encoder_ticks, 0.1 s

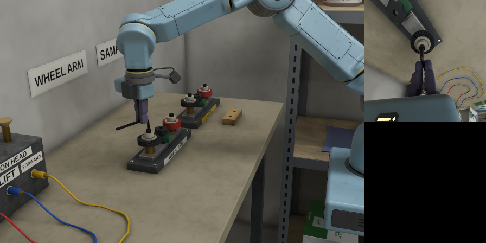R joints -11 43 26 72 -43 82 -49, 614 253 980, 0 0 -100, -89 45 0, 5. Torso joints 467. Camera 190 1119 1337, 33 -87 -36, -94 -34 -3
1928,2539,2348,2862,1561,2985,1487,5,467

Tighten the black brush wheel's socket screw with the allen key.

1901,2536,2282,2847,1614,2979,1754,4,467
